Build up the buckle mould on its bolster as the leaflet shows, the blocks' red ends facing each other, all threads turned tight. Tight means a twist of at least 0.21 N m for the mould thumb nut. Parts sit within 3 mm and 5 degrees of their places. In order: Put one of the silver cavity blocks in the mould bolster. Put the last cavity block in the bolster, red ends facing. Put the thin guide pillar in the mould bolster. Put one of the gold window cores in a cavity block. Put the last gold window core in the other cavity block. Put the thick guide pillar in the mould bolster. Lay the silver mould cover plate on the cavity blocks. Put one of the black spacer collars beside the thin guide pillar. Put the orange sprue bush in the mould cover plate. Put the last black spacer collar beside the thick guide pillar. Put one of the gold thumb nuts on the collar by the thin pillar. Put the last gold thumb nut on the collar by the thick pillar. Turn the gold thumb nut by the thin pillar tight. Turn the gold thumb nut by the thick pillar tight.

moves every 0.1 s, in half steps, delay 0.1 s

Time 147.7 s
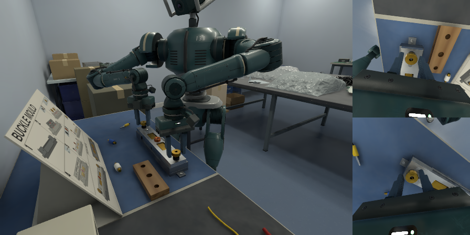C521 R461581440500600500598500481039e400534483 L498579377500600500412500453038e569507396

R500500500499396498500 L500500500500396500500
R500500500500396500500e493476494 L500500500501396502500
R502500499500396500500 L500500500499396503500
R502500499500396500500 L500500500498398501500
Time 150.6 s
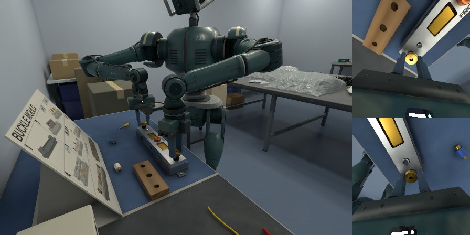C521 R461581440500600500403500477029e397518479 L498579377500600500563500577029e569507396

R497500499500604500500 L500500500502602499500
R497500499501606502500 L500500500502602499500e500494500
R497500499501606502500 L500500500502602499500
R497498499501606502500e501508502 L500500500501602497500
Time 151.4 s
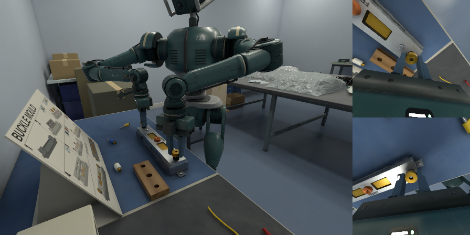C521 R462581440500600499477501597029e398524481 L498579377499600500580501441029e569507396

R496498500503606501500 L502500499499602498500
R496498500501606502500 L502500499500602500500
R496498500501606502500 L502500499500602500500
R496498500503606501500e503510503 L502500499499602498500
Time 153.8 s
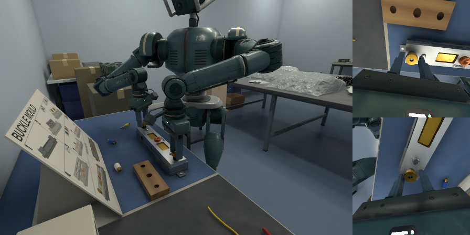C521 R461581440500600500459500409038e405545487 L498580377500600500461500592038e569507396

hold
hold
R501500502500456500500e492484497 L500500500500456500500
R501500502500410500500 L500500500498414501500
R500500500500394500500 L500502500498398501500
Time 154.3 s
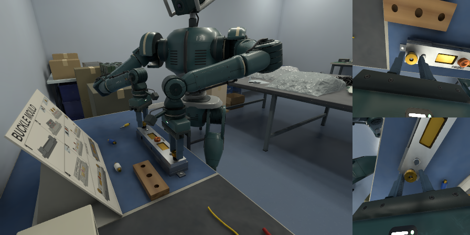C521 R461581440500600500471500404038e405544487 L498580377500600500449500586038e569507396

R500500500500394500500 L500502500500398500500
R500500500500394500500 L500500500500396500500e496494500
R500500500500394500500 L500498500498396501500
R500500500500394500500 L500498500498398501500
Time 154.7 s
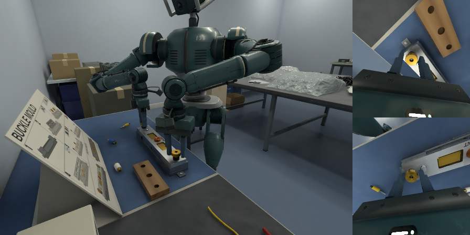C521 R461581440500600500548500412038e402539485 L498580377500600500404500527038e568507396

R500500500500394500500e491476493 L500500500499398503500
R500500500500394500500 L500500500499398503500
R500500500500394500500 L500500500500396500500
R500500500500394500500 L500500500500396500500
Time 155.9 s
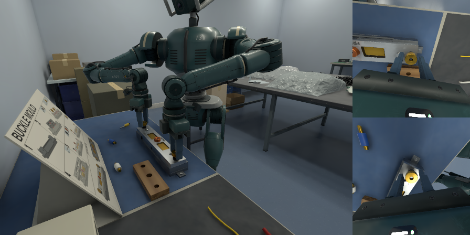C521 R461581440500600500525500597038e398527481 L498580377500600500545500411038e569507396

R500500500499394498500 L500500500499398503500
R500500500500394500500 L500500500501398502500e497496499
R502498499498394501500 L500500500500396500500
R500500500500394500500e497480493 L500500500500396500500
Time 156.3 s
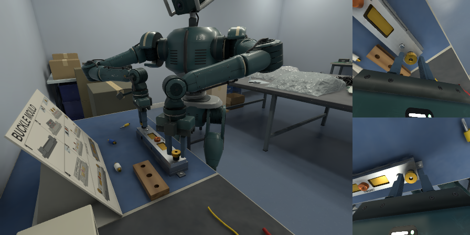C521 R461581440500600500448500585038e398524480 L498580377500600500595500468038e569507396

R500500500500394500500 L500500500498398501500
R500500500499392498500 L500500500498396501500
R500500500499392498500 L500500500500396500500
R500500500500394500500 L500500500500398500500
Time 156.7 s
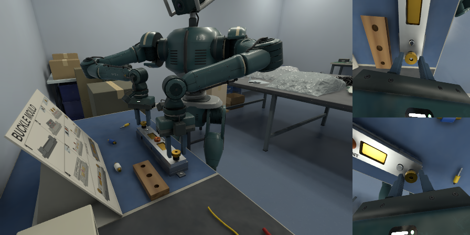C521 R461581440500600500402500522038e397520479 L498580377500600500590500543038e569507396

R500500500500402500500 L500500500500404500500
R500500500500438500500 L500500500500440500500
L500500500500478500500
R500500500500496500500
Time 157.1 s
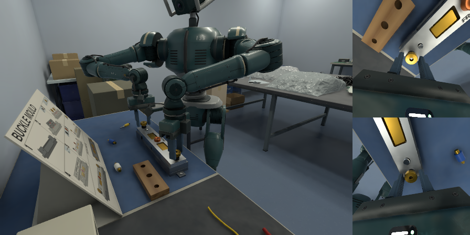C521 R461581440500600500410500457038e397518478 L498580377500600500546500589038e569507396

R500500500500500500462 L500500500500500500462
hold
hold
hold
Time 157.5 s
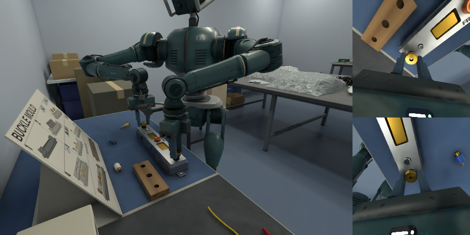C521 R461581440500600500410500456029e397518478 L498580377500600500545500589029e569507396

hold
hold
R499500498500546500500 L500500500500546500500
R499500498500592500500e498506505 L500500500500592500500
R499500498498610501500 L500500500500610500500
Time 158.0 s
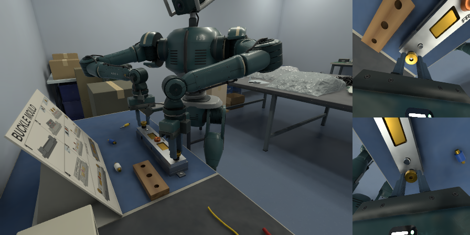C521 R461581440500600501405500468029e397519479 L498580377500600500556500583029e569507396

R497500499500614500500 L500500500502610499500
R497500499500614500500 L500500500502610499500
R497500499501612502500 L500500500502610499500
R497500499501610502500 L501500502501610497500
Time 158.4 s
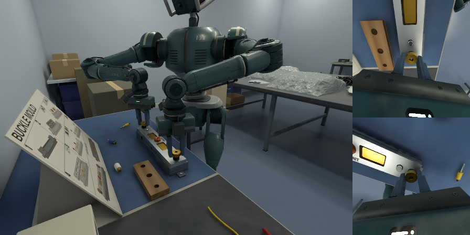C521 R461581440501600500413501549029e397521480 L498580377499600500599501515029e569507396

R497500499501612502500 L501500502501610497500e496492500
R497500499501612502500 L501500502501610497500
R497500499501612502500e503510501 L503500501501610497500
R497500499503612501500 L503500501501610497500
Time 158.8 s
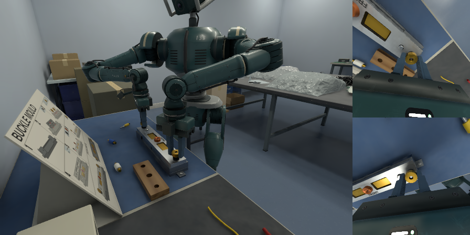C521 R462581440500600499477501597029e398525481 L498580377499600500578501438029e569507396

R496500500503612501500 L503500501501610497500
R496500500503610501500 L503500501501610497500
R496500500503612501500 L502500499499610498500
R496500500500612500500 L502500499499610498500
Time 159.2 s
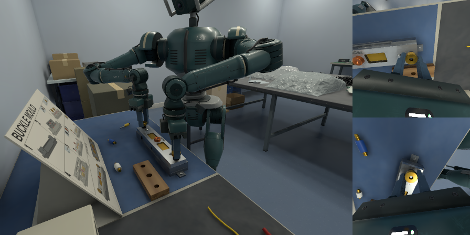C521 R462581440500600500556500583029e399528482 L498580377499600500508500400029e569507396

R496500502500612500500 L504500498499610498500
R496500502502612499500 L504500498499610498500
R496500502502612499500e504512505 L504500498499610498500
R496500502502612499500 L503500497499610498500
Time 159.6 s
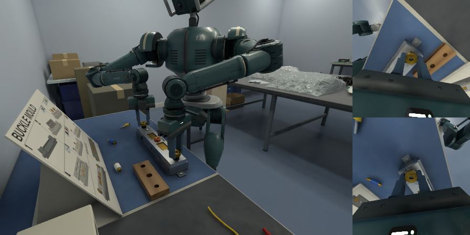C521 R462581440500600499599500514029e400533483 L498580377499600501432500426029e569507396

R496500502502612499500 L501500497499610498500
R496500502502612499500 L501500497499610498500
R498500501501612502500 L501500497499610498500
R497500499501612502500 L501500497499610498500
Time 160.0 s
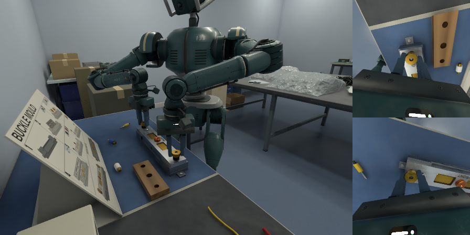C521 R461581440500600500577500436029e401537485 L498580377499600501400499500029e569508396

R497500499502612499500 L501500497499610498500e496492500
R497500499502612499500 L501500497499610498500
R497500499501608502500e509518505 L499500498499604498500
R497500499501584502500 L499500498499570498500
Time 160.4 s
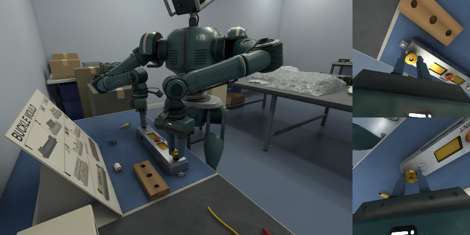C521 R462581440501600500504500400029e404542486 L498580377499600501432499573029e569507396

R497500499501556502510 L499500498497534499510
R497500499500530500500
hold
L500500500499500498500
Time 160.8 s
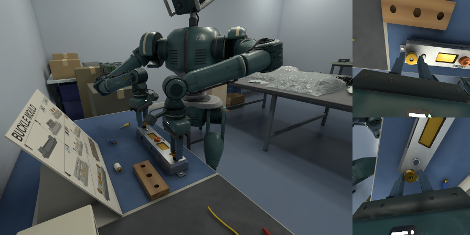C521 R461581440500600500459500409039e405544487 L498580377499600500461500592038e569507396

hold
hold
R500500500500456500500 L500500500500456500500
R500500500500412500500 L500500500500414500500
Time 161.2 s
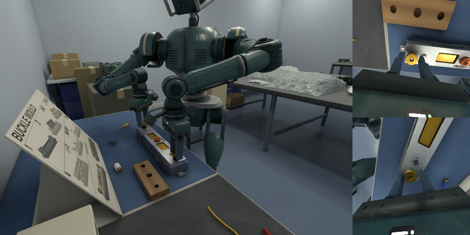C521 R461581440500600500459500409039e405544487 L498580377500600500461500592039e569507396

R500500500500394500500 L501502502500400500500
R500500500500392500500 L501502502499398503500
R500498500500394500500e487472490 L500500500498396501500
R500498500500394500500 L500500500500396500500
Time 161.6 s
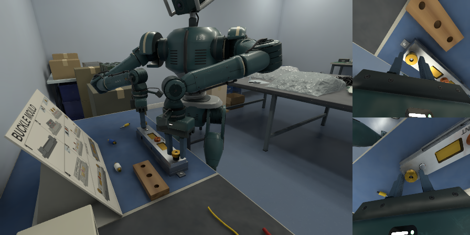C521 R461582440500600500529500404039e403540486 L498580377500600500411500546039e569507396

R500500500500394500500 L498500501500398500500
R500500500500392500500 L500500500498396501500
R500500500500394500500 L500500500498398501500e500496500
R500500500500394500500 L500500500498398501500
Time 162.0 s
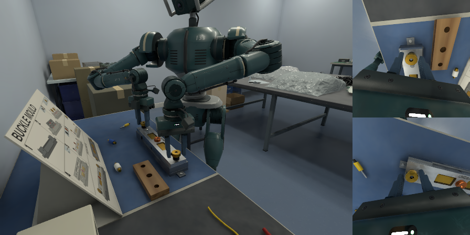C521 R461581440500600500589500455039e401535484 L498580377500600500405500470039e569508396

R500500500500394500500 L500498500498396501500
R500500500500394500500 L500500500499396503500
R500500500500394500500 L500500500499396503500
R502500499499394498500 L500500500500398500500e496496500
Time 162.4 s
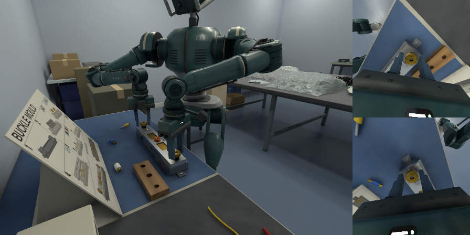C521 R461581440500600500595500532039e400531483 L498580377500600500453500412039e569508396

R500500500499394498500 L500500500500398500500
R500500500500394500500e494478492 L500500500498398501500
R500500500500392500500 L500500500498396501500
R500500500500392500500 L499500498500396500500
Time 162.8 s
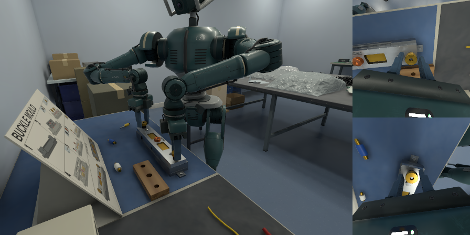C521 R461582440500600500544500590039e399527482 L498580377500600500527500404039e569507396

R500500500498392501500 L500500500500396500500
R500500500500394500500 L501500502498398501500
R500498500500394500500 L500500500498398501500e500496500
R500500500499394498500 L500500500498398501500
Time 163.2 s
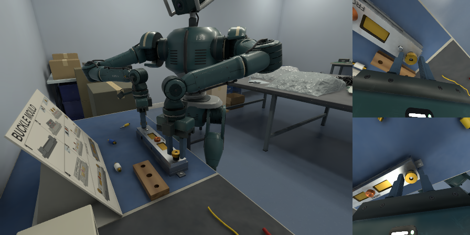C521 R461582440500600500465500594039e398524480 L498580377500600500587500450039e569508396

R501500502499394498500 L500500500498396501500
R500500500500394500500 L500500500500396500500
R500500500498392501500e499480492 L500500500501396502500
R500500500500392500500 L500500500498396501500e500494500
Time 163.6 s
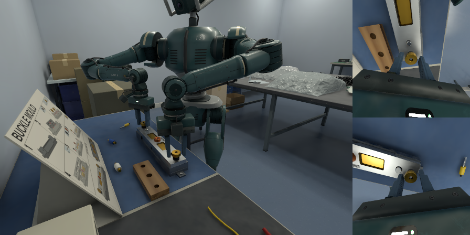C521 R461581440500600500409500541039e397521480 L498580377500600500597500525039e569507396

R500500500500394500500 L500500500498398501500
R500500500499400498500 L498500501500404500500
R502500499499436498500 L500500500500440500500
L500500500500478500500
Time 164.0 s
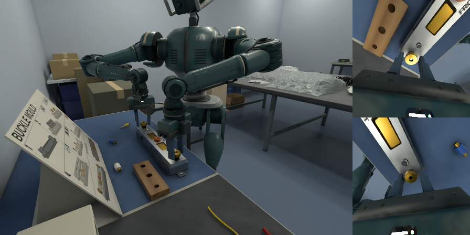C521 R461582440500600500406500465039e397517479 L498580377500600500553500585039e569507396

R500500500
R498500501500500500461 L502500499500500500462
hold
R500500500 L500500500
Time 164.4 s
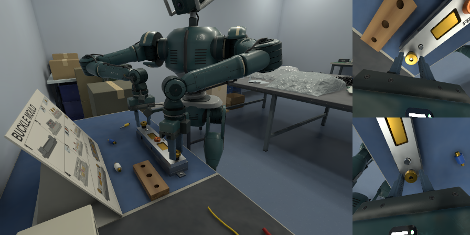C521 R461582440500600500410500456035e397517479 L498580377500600500545500589036e569507396

hold
hold
hold
R499500498501544502500 L500500500500544500500
R499500498501588502500 L500500500500586500500
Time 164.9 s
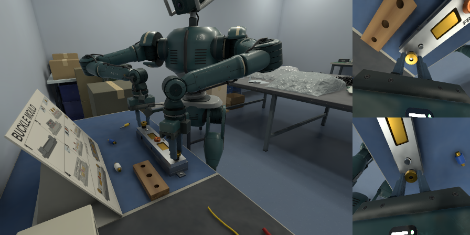C521 R461582440501600500410501455029e397517479 L498580377500600500545500589029e569507396

R499500498501606502500 L500500500502600499500
R497500499500608500500 L500500500502600499500
R497500499501608502500 L500500500502602499500
R497500499501606502500 L501500502501604497500
